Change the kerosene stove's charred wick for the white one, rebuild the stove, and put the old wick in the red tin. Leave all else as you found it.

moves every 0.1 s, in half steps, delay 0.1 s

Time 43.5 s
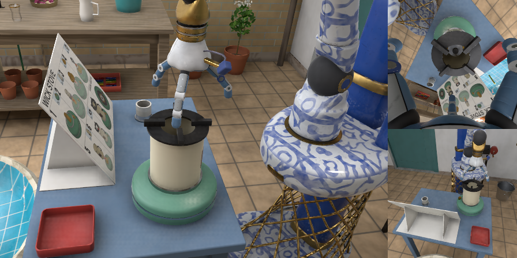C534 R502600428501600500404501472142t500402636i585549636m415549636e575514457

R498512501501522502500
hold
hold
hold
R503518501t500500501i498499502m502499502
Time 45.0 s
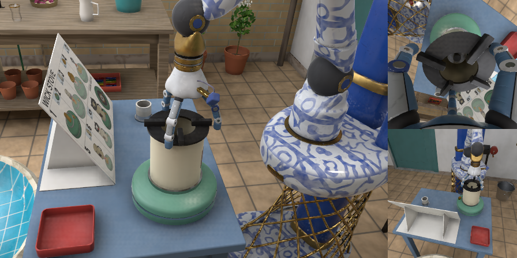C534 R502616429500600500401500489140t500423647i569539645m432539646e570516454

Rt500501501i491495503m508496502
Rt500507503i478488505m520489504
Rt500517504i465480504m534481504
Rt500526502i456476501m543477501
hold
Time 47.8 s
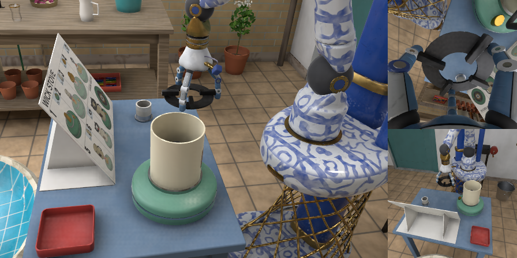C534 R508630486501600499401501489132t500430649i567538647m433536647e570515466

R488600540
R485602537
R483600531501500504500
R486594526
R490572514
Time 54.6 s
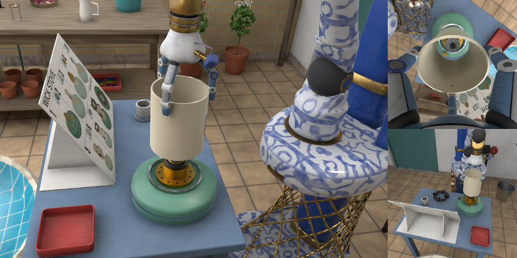C534 R498594429500600500401500488119t500432647i560533647m442533646e574514456

R449484568
R439508582
R438526585i458480495m542480495
R443544585
R448556581
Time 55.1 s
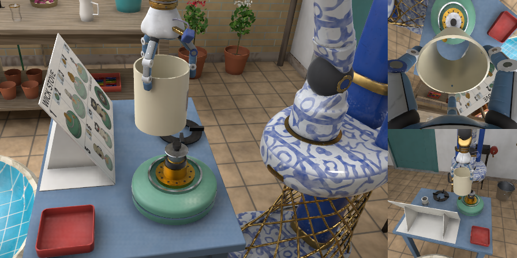C534 R486592446501600500401500488119t500432647i560533647m442533646e566517456

R455570571
R461582564
R471594550i458480496m543481495
R480602539
R491604522
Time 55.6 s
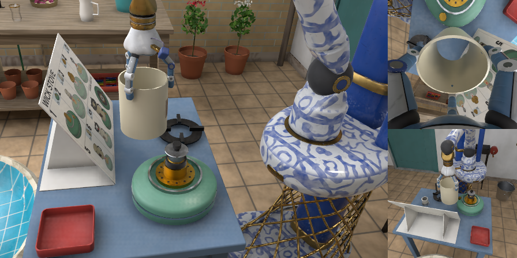C534 R475609464501600500401501488119t500433647i560533647m442533646e551523458

R498598511
R501580504
R504560499
R503538497
R501520497
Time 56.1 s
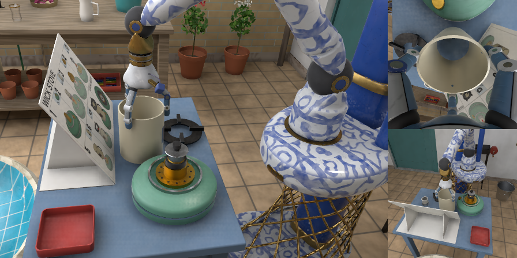C534 R473636468501600500401501488119t500433647i560534647m442533646e542530458

R502508499
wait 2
R500500500t500520501i467485499m533485499
Rt500507501i489495502m511495502
R500498500t500499500i501500500m499500500
Rt500498500i501500500m499500500
R500496500t500498500i501500500m499500500
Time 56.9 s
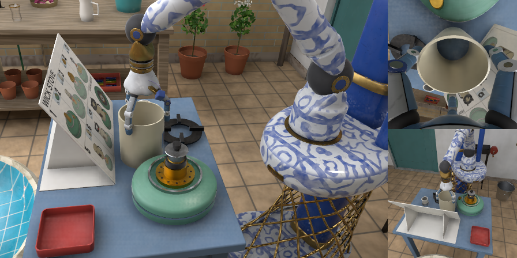C534 R473639468500600500401500488121t500432647i561535646m441534646e541531458

R500494500t500498500i501501500m499501500
R500480500t500495500i504503500m494503500
R500466500t500491500i508505500m491506500
R502456499i505504500m493504500
R500456500
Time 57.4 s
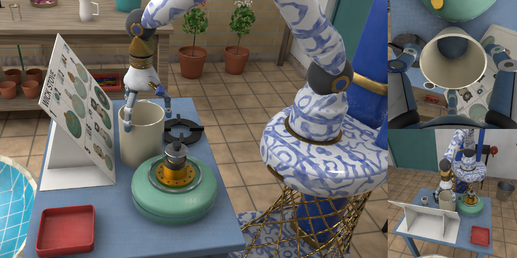C534 R473636468500600500401500488131t500427647i565537646m437536646e543529458

R500472500
hold
hold
R501500502
R502496499t500502499i497498500m503498500
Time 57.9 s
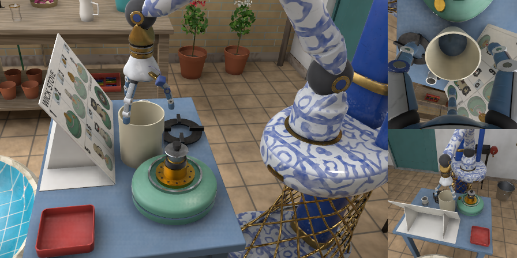C534 R473629468500600500401500488142t500421647i569540646m431540646e545527458

R508482491t500508499i492495500m508495500
R515468476t500511499i489494500m511494500
R531464454t500510500i489494500m511494500
R542468433t500508500i489494500m511494500
R551474421t500505500i489493500m511494500
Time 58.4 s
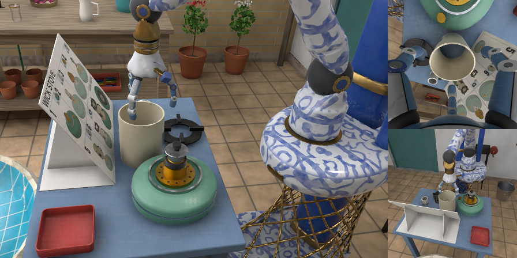C534 R478622461500600500401500488116t500433646i557533646m443533646e550524457

R554482418t500505500i489494500m511494500
R555486415t500506500i489494500m511494500
R554488416t500508500i489494500m511494500
R552496419t500509500i489494500m511494500
R549504426t500509500i490494500m510494500
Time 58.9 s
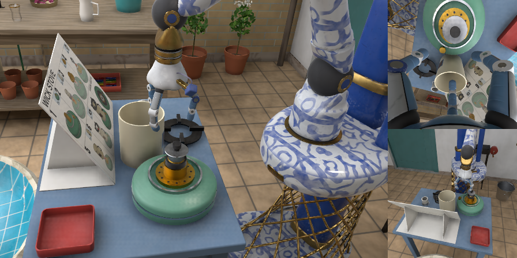C534 R492618439499600500401499488085t500443647i541524646m459524646e563518453

R534516446t500509500i490494500m510494500
R519522468t500509500i491494500m509494500
R508518487t500512500i496497500m504497500
Rt500512500i496498500m504498500
Rt500512500i498499500m502499500
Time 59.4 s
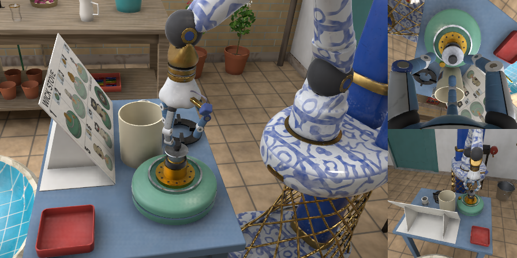C534 R499622428500600500401500488057t500458647i529517646m471517646e566518450

Rt500502499i495497499m505497499
Rt500509497i485491495m515491495
R500500500t500504500i497498500m502499500
R498510501t500503501i498499501m502499501
R498522501t500501502i500500503m499500503
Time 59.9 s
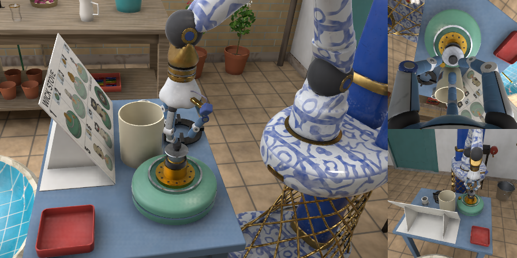C534 R498622429500600500401500488035t500469645i520511645m480512645e566518450

R498532501t500503500
R500534500t500505500i496498500m504498500
R500526500t500505500i495497500m505498500
R501516502t500504500i495497500m505498500
Rt500505500i496498500m504497500
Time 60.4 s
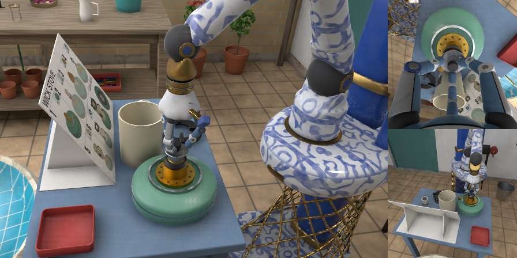C534 R498630429500600500401500488028t500474647i517510647m482511647e562520448

Rt500505500i495497500m505497500
Rt500505500i499500499m505497500
R500500500t500505500m505497500
Rt500505500m500500499
Rt500505500
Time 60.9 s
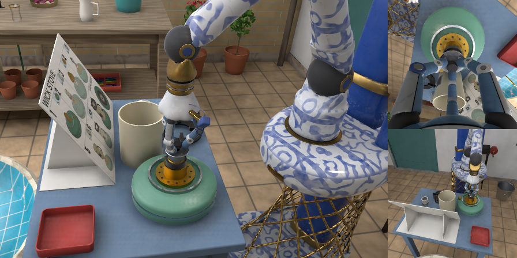C534 R498630429500600500401500488019t500481647i516509647m487508648e562520448

Rt500503498i494496497m507496496
Rt500505497i489493495m513493494
Rt500504497i491494495m512493495
Ri491495496m509495496
hold
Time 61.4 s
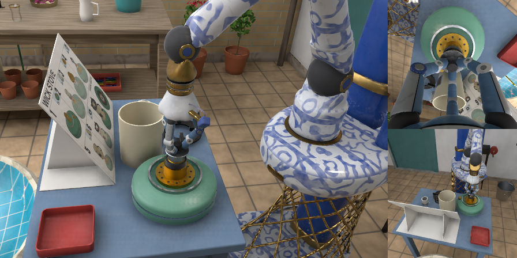C534 R498630429500600500401500488017t500482646i516508646m488507646e562520448

Ri491496497m509496497
hold
hold
R500488500
R500472500
R500452500
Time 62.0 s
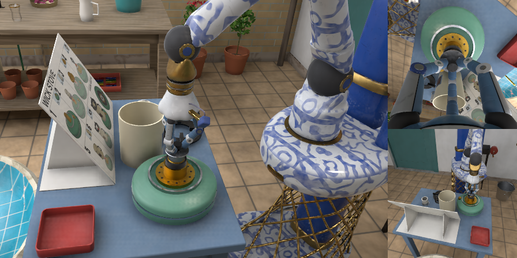C534 R498629429500600500401500488017t500482646i516509647m488507647e562519448

R501444504
R505456526t500506498i489495495m510496495
R507476552t500507497i488494494m511495494
R514498578t500508497i487494493m512495493
R519514591
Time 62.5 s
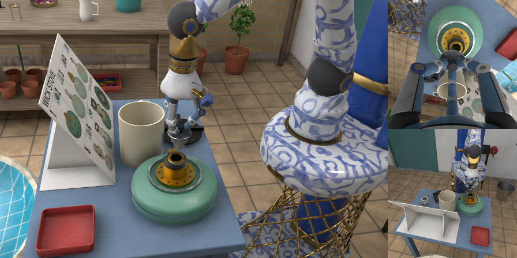C534 R499619434500600500401500488017t500482646i516509647m488507647e568516453

R522528596
R522538596i488494494
R523552585
R525566574
R527578560
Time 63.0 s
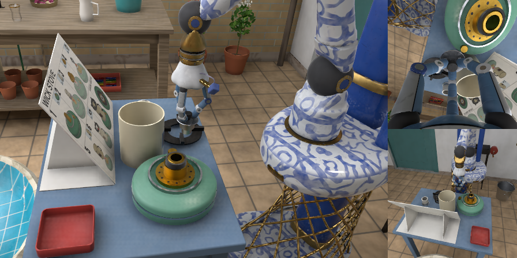C534 R505627458500600500401500488016t500482646i515509647m489507647e570515459

R528588550
R524588532
R520584516
R513568506
R505550502
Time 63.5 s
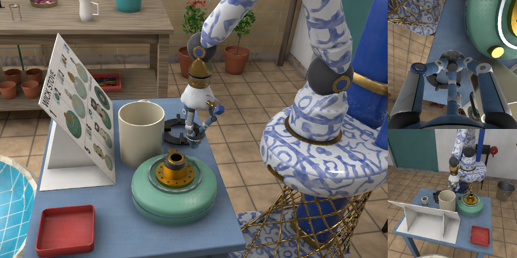C534 R511650469500600500401500488016t500482646i515509647m489507647e557520460

R502532499
R502520499
Rt500506497i490494494m510496495
Rt500505498i491494495m509497496
R500504500t500506498i490494495
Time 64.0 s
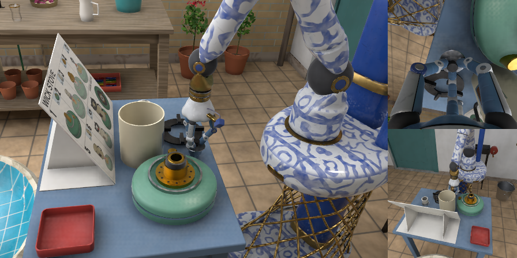C534 R512658470500600500401500488016t500483646i515509647m489507647e551523460

Rt500507497i488493494m511495495
Rt500506498i490494496m508496496
R500502500t500502499i497498499m503499499
R500500500t500499500i501500500m499500500
Rt500499500i501501500m499501500
R500500500t500498500i502501500m498501500
R500498500t500498500m498501500
R500494500t500494500i505503500m493504500
R500476500t500489500i509505500m487507500
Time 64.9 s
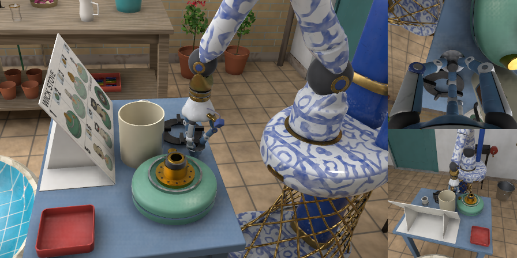C534 R512658470500600500401500488022t500479646i518510647m486508647e551523460

R501456497t500484500i513508500m483509500
R502446487t500482500i515509500m482510500
R498444471t500481500i516510500m483510500
R489440451t500482500i517510500m483510500
R480438437t500487500m487508499
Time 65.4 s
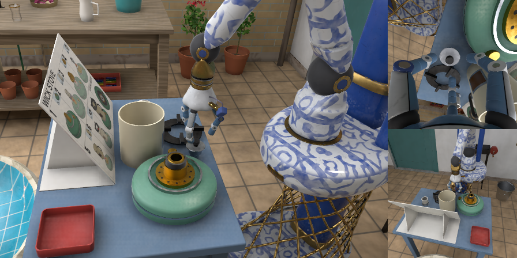C534 R512645465500600500401500488070t500455646i537521647m464521647e561518459

R475440428t500494500
R472444425t500498500
R471456417m499501500
R472472412
R469488411
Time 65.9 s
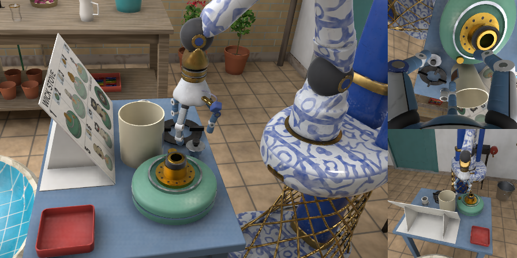C534 R505631445500600501401500488091t500446647i546527647m453527646e568516455

R469500417e475518458
R474512437
R482518460
R492514482
R498506494
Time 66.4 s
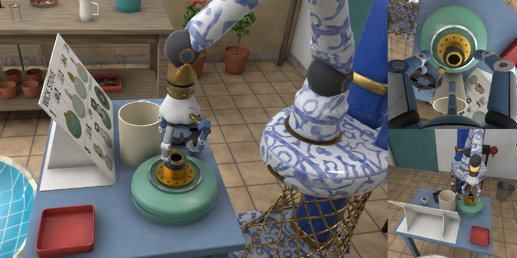C534 R498633429500600501401500488091t500446647i546527647m454527646e562520446

hold
hold
R501520502t500506500i496497500m505497500
R501540502t500511500i491495500m510494500
R498554501t500512500i490494500m510494500
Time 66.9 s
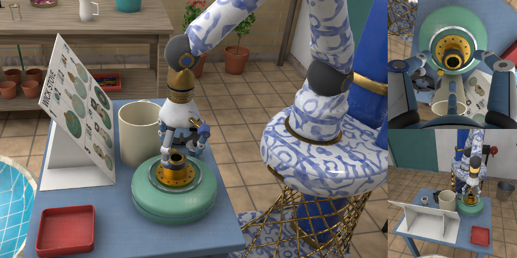C534 R499636429500600500401500488087t500449647i545526647m456526646e561521445

R498556501t500512500i490494500m510494500
R500542500t500512500i489494500m510494500
R500526500t500512500i489494500m510494500
Rt500507500i493496500
R501504502t500503499i495497498m503498499
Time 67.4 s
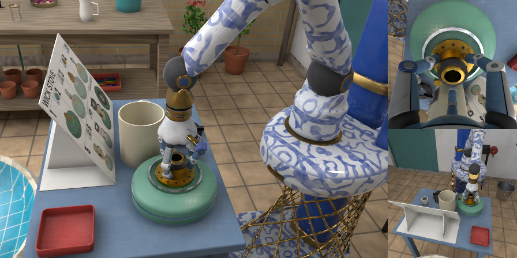C534 R498647429500600500401500488056t500465647i532519648m469518647e554525442

Rt500509497i487492495m511494496
Rt500514494i480488491m517490492
Rm517490493
R500500500i481488493
Ri482489493
Rm516492494
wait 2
R500486500
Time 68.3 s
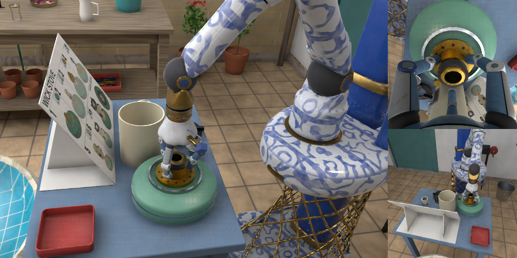C534 R498647429500600500401500488053t500466646i531518646m470517646e554525442

R500470500
R500450500
R500438500i483488493
R500430500
R502430506
